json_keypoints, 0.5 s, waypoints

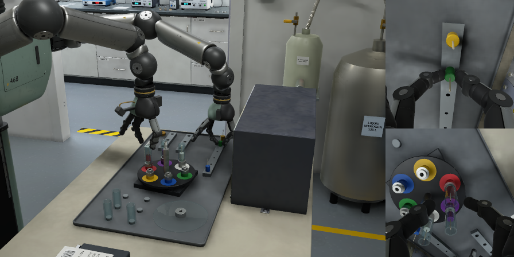R 530 13 130, 0 0 -100, -88 48 1, 38, tips 0 -29 144, 23 96 135, 0 27 146, -23 96 135. L 689 287 36, -1 -1 -100, 100 5 -1, 9, tips 0 15 144, 23 -96 134, 0 -12 146, -23 -94 136. Base. Camera 1036 -1080 670, -29 88 -38, 95 31 0
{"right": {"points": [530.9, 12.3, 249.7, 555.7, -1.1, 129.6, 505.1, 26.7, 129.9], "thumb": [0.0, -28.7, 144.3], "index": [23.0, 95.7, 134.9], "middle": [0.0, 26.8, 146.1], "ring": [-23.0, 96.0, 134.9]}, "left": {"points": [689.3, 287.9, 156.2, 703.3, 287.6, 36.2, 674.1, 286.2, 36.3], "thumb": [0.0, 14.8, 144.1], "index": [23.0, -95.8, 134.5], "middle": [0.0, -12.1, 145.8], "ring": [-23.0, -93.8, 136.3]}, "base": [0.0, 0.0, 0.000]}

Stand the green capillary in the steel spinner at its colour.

{"right": {"points": [525.3, -75.9, 246.7, 553.3, -83.3, 126.6, 496.9, -68.2, 126.8], "thumb": [0.0, -29.0, 145.3], "index": [23.0, 102.9, 129.3], "middle": [0.0, 27.4, 146.9], "ring": [-23.0, 99.4, 131.7]}, "left": {"points": [678.1, 248.3, 216.1, 687.7, 249.3, 96.0, 668.0, 246.0, 96.1], "thumb": [0.0, 6.6, 140.8], "index": [23.0, -82.0, 142.9], "middle": [0.0, 0.3, 140.2], "ring": [-23.0, -81.6, 143.3]}, "base": [-0.1, 0.0, 0.000]}
